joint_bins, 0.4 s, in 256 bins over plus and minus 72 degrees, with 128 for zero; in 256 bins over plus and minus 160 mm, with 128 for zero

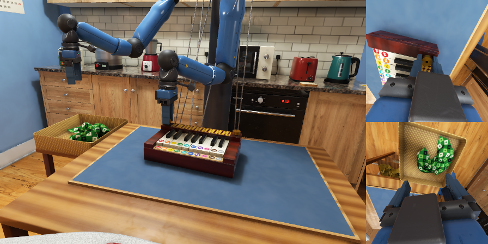R joints -6 35 78 0 -114 36, 622 -159 228, 0 0 -100, -50 -87 0, 94. L joints 1 -5 113 0 -109 -56, 398 223 110, 0 0 -100, -82 -57 0, 26. Torso joints 768. Base. Camera 886 913 401, -60 -73 -33, -78 63 3

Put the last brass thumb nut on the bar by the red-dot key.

128 128 128 128 128 128 255 128 128 128 128 128 39 47 128 128 128 128
